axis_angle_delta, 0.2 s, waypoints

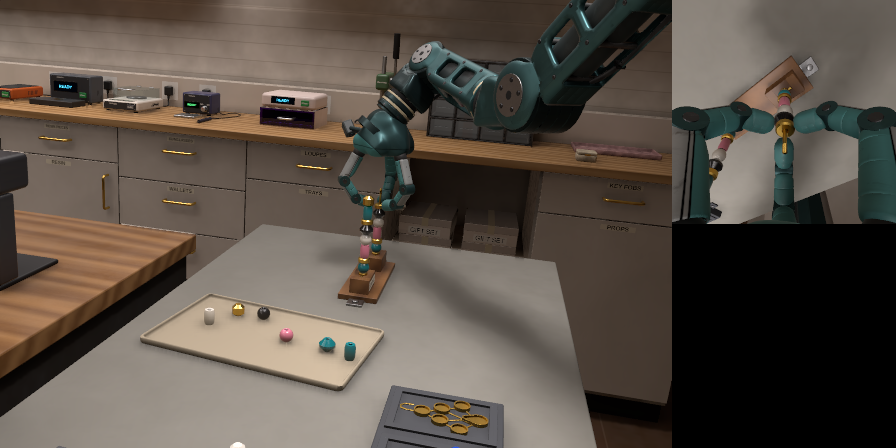R 376 -439 991, 0 0 -100, -97 -23 0, 21, tips 0 -19 136, 16 9 136, -16 9 136. Camera 377 664 1265, 6 -96 -27, -99 -8 6

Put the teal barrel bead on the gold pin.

position: 0.0 0.1 2.2; gripper: 2.1; thumb: 0.0 0.0 0.0; index: 0.0 0.0 0.0; middle: 0.0 0.0 0.0
